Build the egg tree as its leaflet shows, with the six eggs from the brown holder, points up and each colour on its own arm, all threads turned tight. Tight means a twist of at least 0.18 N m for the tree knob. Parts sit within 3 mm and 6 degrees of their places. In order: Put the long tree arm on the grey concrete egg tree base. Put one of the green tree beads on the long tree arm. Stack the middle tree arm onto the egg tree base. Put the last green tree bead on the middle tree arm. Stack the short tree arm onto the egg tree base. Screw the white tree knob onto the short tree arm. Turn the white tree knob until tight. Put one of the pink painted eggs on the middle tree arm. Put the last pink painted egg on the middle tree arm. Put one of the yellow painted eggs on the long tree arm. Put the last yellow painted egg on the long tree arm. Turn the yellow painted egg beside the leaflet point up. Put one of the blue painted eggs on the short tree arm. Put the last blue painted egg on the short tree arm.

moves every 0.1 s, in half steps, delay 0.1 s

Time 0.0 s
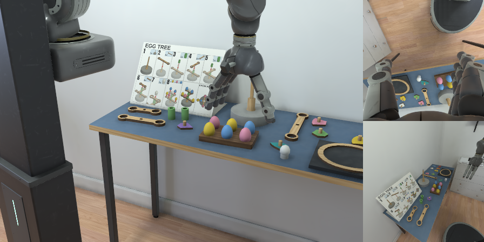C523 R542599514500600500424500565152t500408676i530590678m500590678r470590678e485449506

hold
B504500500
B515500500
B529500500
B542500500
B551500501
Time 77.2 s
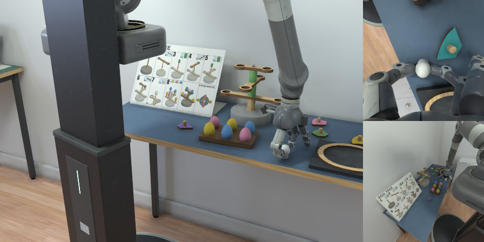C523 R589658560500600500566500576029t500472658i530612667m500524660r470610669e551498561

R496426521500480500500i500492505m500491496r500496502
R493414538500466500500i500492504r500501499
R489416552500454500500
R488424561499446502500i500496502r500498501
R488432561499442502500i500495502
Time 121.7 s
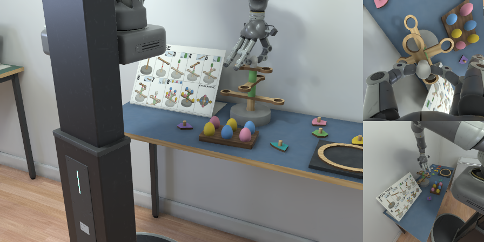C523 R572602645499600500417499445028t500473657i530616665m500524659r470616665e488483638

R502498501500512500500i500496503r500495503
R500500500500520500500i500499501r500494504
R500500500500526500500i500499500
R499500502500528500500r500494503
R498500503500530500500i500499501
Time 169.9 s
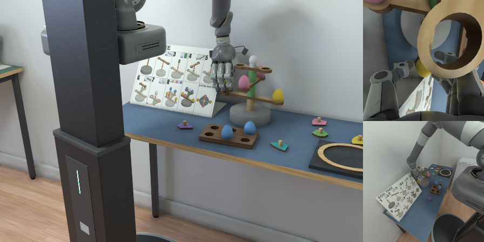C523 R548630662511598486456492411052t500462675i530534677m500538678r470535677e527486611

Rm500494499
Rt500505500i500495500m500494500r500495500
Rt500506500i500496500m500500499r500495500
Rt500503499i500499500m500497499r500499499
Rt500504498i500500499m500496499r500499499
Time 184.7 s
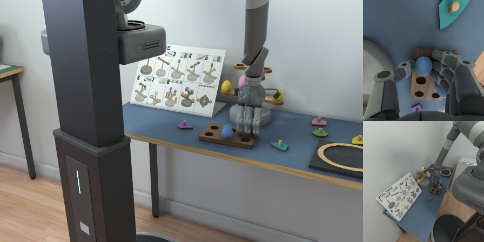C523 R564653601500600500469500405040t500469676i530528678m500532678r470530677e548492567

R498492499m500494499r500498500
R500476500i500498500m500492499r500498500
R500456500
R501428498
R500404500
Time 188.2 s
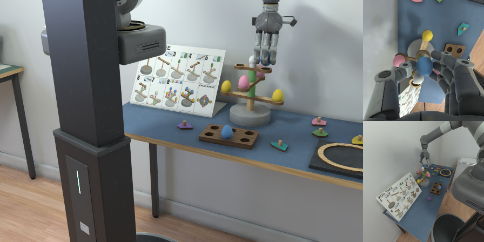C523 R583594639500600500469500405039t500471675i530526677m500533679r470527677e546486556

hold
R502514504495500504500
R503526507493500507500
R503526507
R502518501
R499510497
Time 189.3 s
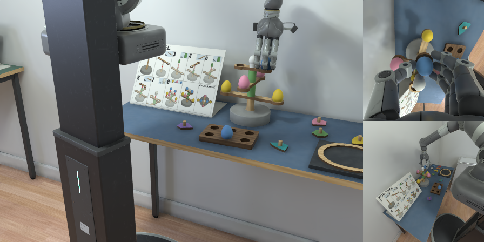C523 R584600640497600497469496405038t500471675i530526677m500533679r470527677e548490560

R500502500499500502500t500503500m500492498
Rt500501500m500498500
Rt500499500i500501500m500501501r500501500
Rt500498499i500503500m500503500r500503500
Rt500497500i500504500m500504500r500504500
Rt500496500i500505500m500505500r500505500
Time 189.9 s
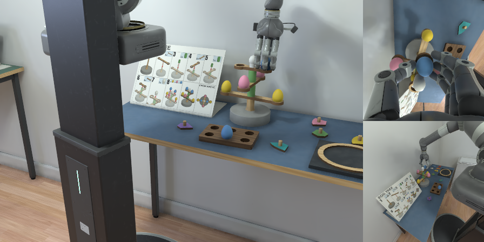C523 R584600640496600497469495405041t500469676i530526677m500534679r470527677e548491561

Rt500492500i500509500m500505499r500508500
Rm500501499
hold
R500496500t500497500i500503500m500499500r500502500
R500480500
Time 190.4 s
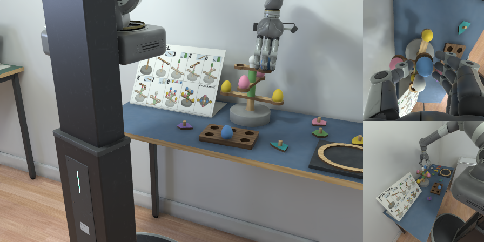C523 R584601640496600497469495405053t500462675i530536678m500538678r470536677e548491561

R497460501r500501500
R484436499502502497500r500501500
R465422499503506495500r500501501e474438477
R436430500506510494500e467430470
R414450503508514491500e457424471
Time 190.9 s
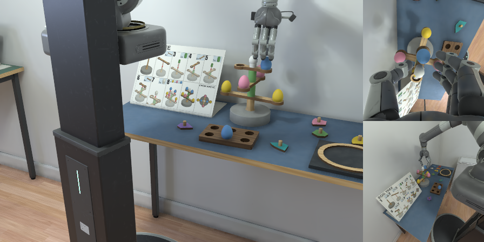C523 R580587640498600498466498406054t500461675i530537678m500538678r470537677e544481557

R400466506510516487500
R395476513510516487500
R400494525510518487500
R410514543510518487500e462456545
R428536559509514489500
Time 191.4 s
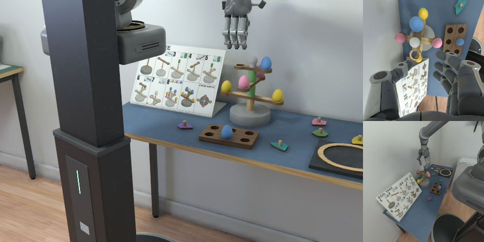C523 R554579643511599507453511412054t500461675i530537678m500538678r470538678e530460555

R449554570508512491500
R470572566506510494500
R486584557503506495500e523550580
R504592535e533562561
R519594514e535566543
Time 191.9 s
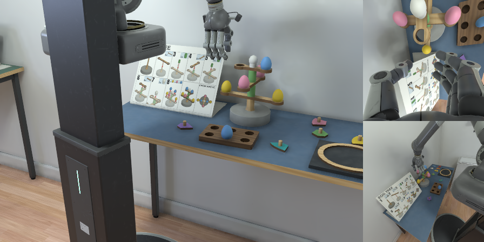C523 R542595660520597511445520419054t500461675i530537678m500538678r470538678e530463577

R524584499e532558525
R525570490
R517550492
R508534495
R503516499
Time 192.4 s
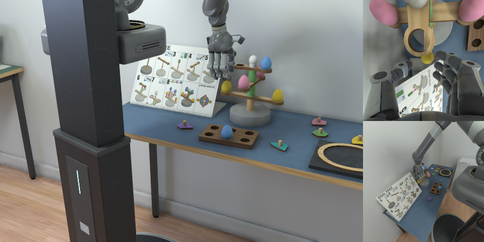C523 R547616661520597511445521419054t500461675i530537678m500538678r470538678e537478585

hold
hold
R501500498
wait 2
R500506500500504500500
R500512500498506499500
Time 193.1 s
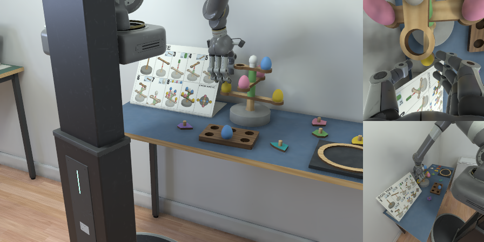C523 R547618661520597512445521419054t500461675i530537678m500538678r470538678e538479585

R499516502498508499500
R499518502498508499500
R500526500
R501534498500502500500e510528511
R500540500e511532509
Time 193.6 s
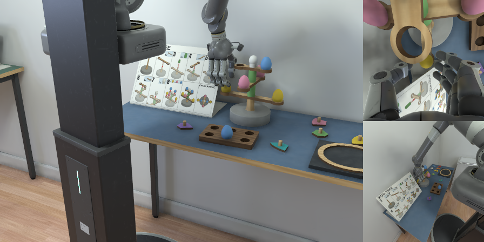C523 R547623661521597509441520422054t500461675i530537678m500538678r470538678e538482589

R500538500e508528510
R498522499
R498506499
hold
hold
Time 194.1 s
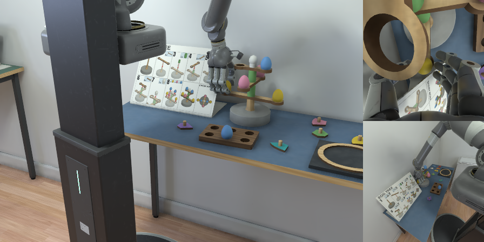C523 R547631661521597509440520422054t500461675i530537678m500538678r470538678e540488591

Rt500503500i500497500m500496500r500496500
Rt500510500i500490500m500489500r500489500
Rt500503500i500499501m500499500r500498500
Rt500502500i500499500m500498500r500498500
Rt500504500i500496500r500496500
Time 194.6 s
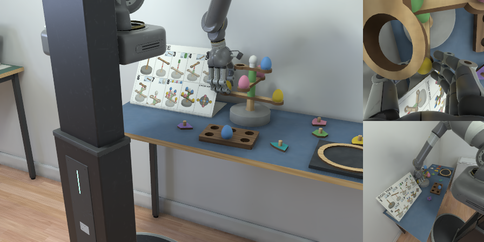C523 R547631661521597509440520422044t500466675i530533678m500533678r470532678e540488591

Ri500495500m500499500
hold
Rt500501500i500501500m500498500r500499500
Rt500503499i500499499m500496499r500499499
Rt500506498i500498499m500495499r500497499
hold
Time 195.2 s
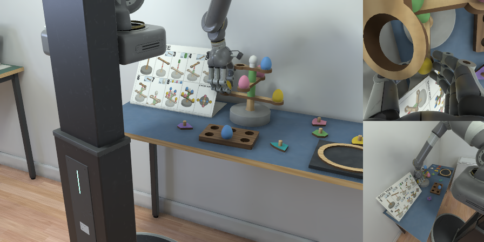C523 R547631661521597509440520422040t500469676i530529678m500532678r470528678e540488591

R500496500t500506499i500497500m500495499
R500492500m500494499r500498500
R500492500495500497500
R499496502491500492500t500506499i500499500m500493499r500498500
R498498503489500491500i500499500m500492499
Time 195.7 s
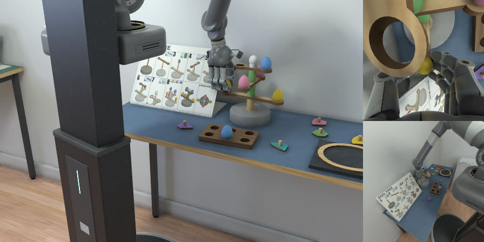C523 R547629661522597508441520422038t500471675i530526677m500533678r470524677e539487592

R498500503488500493500
R499500502488500493500t500505499i500499500
R499500502490500494500t500504499m500492498
R498498503493500496500t500503499m500493498
Ri500501500r500501500
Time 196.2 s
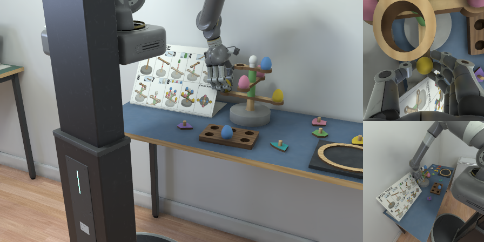C523 R547629661529596498442516420038t500471675i530525677m500533679r470523677e535487600

R501500498t500502500m500494499
hold
Rm500493498
R502500501498500503500t500504499m500494499
R503500502497500508500
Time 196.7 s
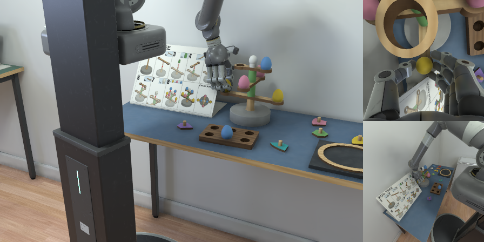C523 R547629661530595497442515420039t500470676i530526677m500532679r470524677e534487601

R503502502
R500504500
R497504501t500503499
R500504500
hold
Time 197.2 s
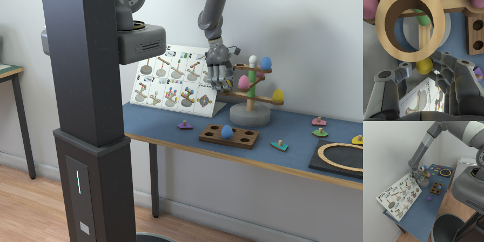C523 R547630662526596496442513420038t500470676i530526677m500532679r470524677e536488600

R500502500
hold
hold
hold
Rt500502499m500496499
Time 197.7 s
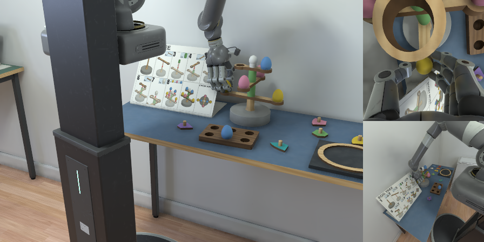C523 R547631662526596496442513420038t500470676i530526677m500532679r470524677e536489601

Rt500501500m500499500
Rt500499500i500502500m500501500r500501500
Rt500497500i500503500m500503500r500503500
Rt500496500i500505500m500504500r500505500
Rt500492500i500508500m500507500r500510500
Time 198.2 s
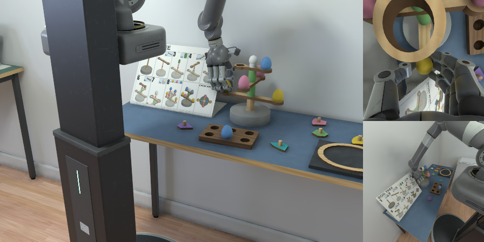C523 R547631662526596496442513420041t500469676i530527677m500534679r470525677e536489601

Rt500492500i500508500m500504499r500510500
Rm500501499r500508500
Ri500504501r500505501
R500498500
R500484500
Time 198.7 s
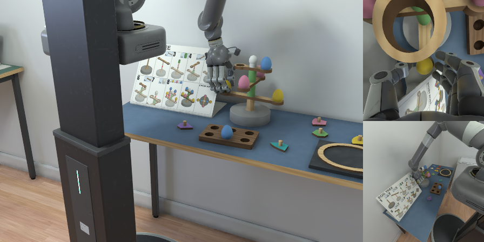C523 R547631662526596496442513420054t500461676i530536678m500538678r470536678e536489601

R498464499e497476486
R488440493e493458477
R475426484501500503500
R466444455500498507500
R462476425499498509500
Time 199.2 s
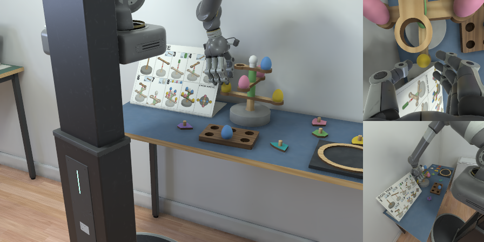C523 R544619660526597496441513420055t500460676i530538678m500538678r470538678e534479596

R464502407501498510500e504466441
R468514400501498510500e513482437
R473522400500498512500
R479526402500498514500
R486528402500498514500e518502429
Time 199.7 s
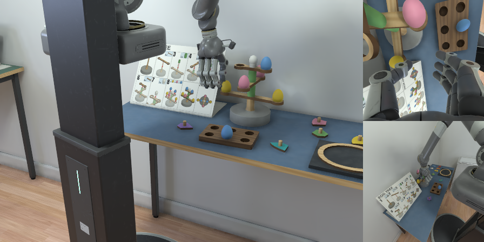C523 R535618636518598498443508419055t500460676i530538678m500538678r470538678e535471580

R494528400501498513500e520508423
R506532400501498513500e522514419
R515534404500498512500e522520419
R526538410501498510500e518526422
R537540417502498508500e515528427
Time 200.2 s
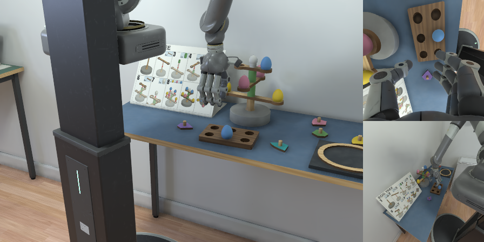C523 R534627609506600499444503417055t500460676i530538678m500538678r470538678e540473559

R535540432500498507500e515532441
R528540447e515534457
R516536470499500502500
R506528490
R501516498
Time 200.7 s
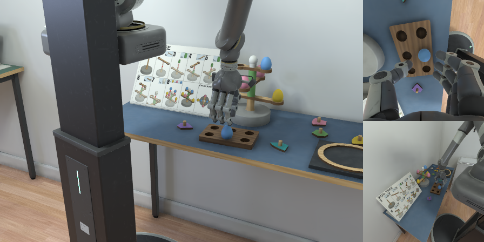C523 R542638592500600500445500417055t500460676i530538678m500538678r470538678e544482545

hold
R499500502
hold
hold
hold
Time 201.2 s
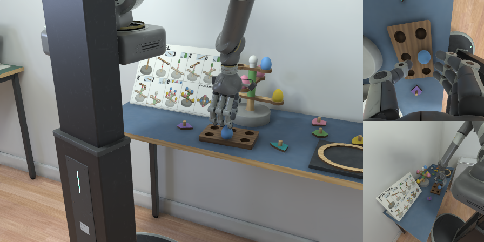C523 R542640592500600500445500417055t500460676i530538678m500538678r470538678e545484545

R500512500
R501526498
R501542498e518542494
R502550497
R500544496
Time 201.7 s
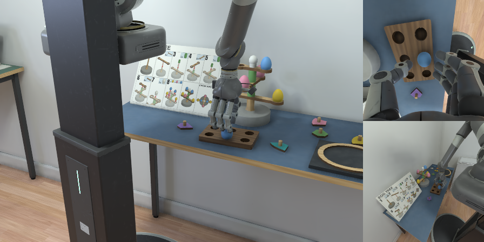C523 R542645592500600500445500417055t500460676i530538678m500538678r470538678e547489545

R501532498
R500516500500500500500
hold
hold
hold
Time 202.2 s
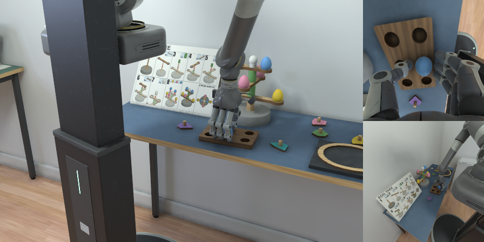C523 R542653591500600500445500417055t500460676i530538678m500538678r470538678e550496546

Rt500508500i500491500m500492500r500491500
Rt500501500i500499500m500499500r500499500
Rt500505499i500497499m500498500r500497499
Rt500505500i500494500m500495500r500494500
Rt500505500i500495500m500495500r500495500
Ri500495500m500495500r500495500
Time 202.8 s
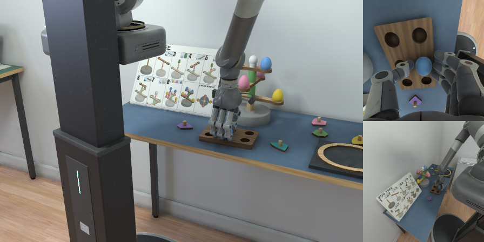C523 R542653591500600500445500417046t500465675i530533678m500534678r470533678e550496546

Rt500499500i500499500m500500501r500499500
Rt500502500i500499500m500499500r500499500
Rt500505499i500498499m500497499r500498499
Rt500507498i500497499m500496499r500497499
Rm500496499
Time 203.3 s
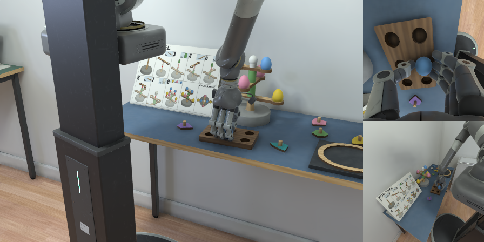C523 R542653591500600500445500417040t500468676i530528678m500531678r470528678e550496546

R500498500t500507499i500497500m500495499r500497500
R500486500t500506499m500494499
R498468499r500498500
R499442502t500506499i500498500m500492499r500498500e480444494
R497414508500498500500m500492498e467420493
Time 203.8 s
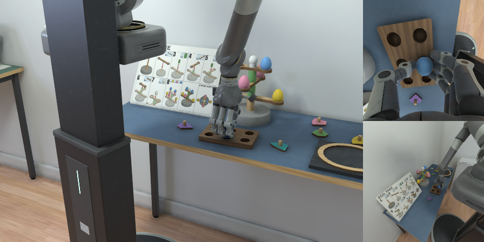C523 R542649591500600500445500417038t500470675i530525677m500532679r470525677e549493546

R496400518t500505499e457408501
R490400534499496502500t500504499m500493498e456414510
R489406552499494502500t500503499i500501500e459428517
R486414567m500494499r500501500e466444521
R492424577502496501500t500502499
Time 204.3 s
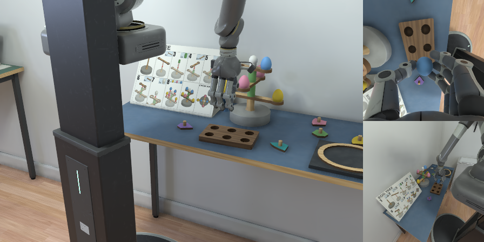C523 R541624599500600500447500415038t500470676i530523677m500532679r470523677e538470547

R505432586502494501500
R519440590499494502500m500493498
R530446592499494502500t500504499
R537450592502494501500t500505499i500499500r500499500e509514527
R543454590502494501500t500506499m500493499e514520530
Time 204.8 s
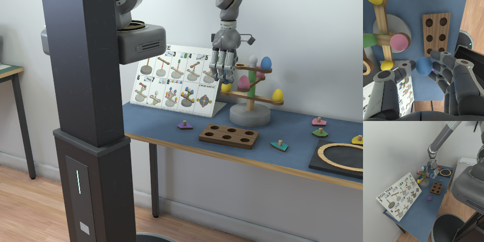C523 R543605622500600499451500413039t500469676i530524677m500531678r470524677e533464555

R546456588500496500500e514522537
R548460589500496500500
R544466584501496498500t500504499m500494499
R539474574i500501500r500501500
R529490551501498498500t500503499
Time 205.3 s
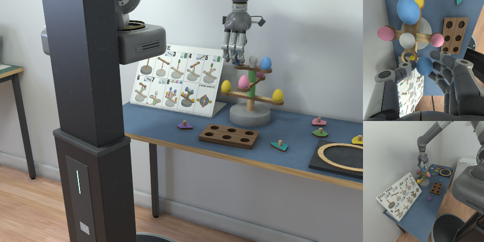C523 R556594646499600500455499410038t500470676i530523677m500532679r470523677e537470566

R515510526t500502499
R505516508t500502500m500495499
Rm500494498
R500502500t500504499
hold
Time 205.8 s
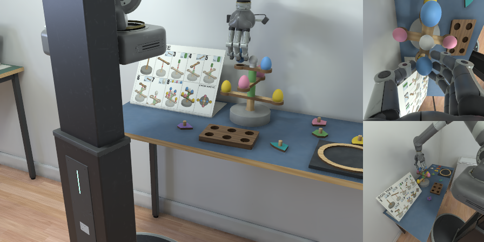C523 R560594653500600500456500410039t500469676i530524677m500532679r470524677e539474571

R500500500m500495499
hold
Rm500494499
hold
hold
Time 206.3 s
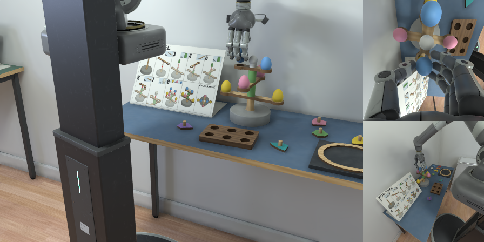C523 R560594653500600500456500410039t500470676i530524677m500532678r470524677e539474571

R502512501
R501524503497500501500
R501524503
R501516503
R501510498
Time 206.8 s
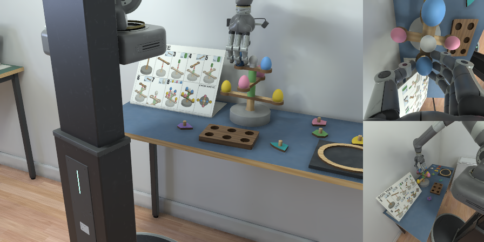C523 R560599654500600499456499410039t500470676i530524677m500532678r470524677e540476573

R501506498
R500504500
hold
hold
hold
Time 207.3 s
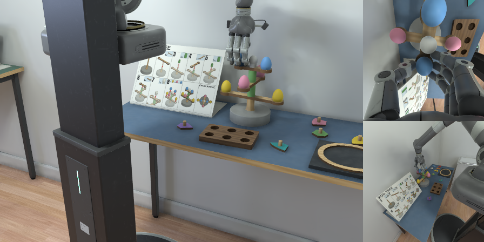C523 R560600653500600499456499410039t500469676i530524677m500532679r470524677e540477574

Rt500503499m500495499
Rt500501500m500498500
Rt500499500i500501500m500501500r500501500
Rt500498500i500503500m500502500r500503500
Rt500497500i500504500m500504500r500504500
Rt500495500i500505500m500504500r500505500
Rt500492500i500510501m500506500r500510501
Rt500494500m500503500
Ri500507500r500507500
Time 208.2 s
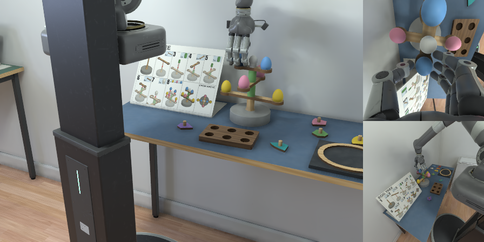C523 R560600653500600499456499410051t500463676i530532678m500538679r470532678e540477574

R500498500
R500486500t500491500i500510500m500508500r500510500
R500468500t500483500i500518500m500516499r500518500
R498448492t500478500i500522500m500521499r500522500
R493436484e483464471
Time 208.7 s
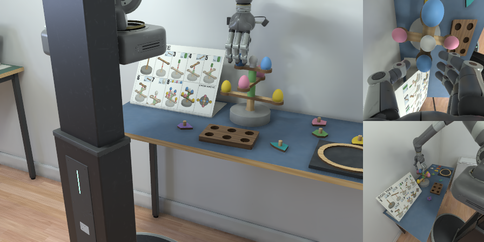C523 R560595653500600499456499410074t500451676i530548678m500548678r470548678e539475573

R492432476m500509500
R490434468
R489442465502500501500
R487454464
R490472470
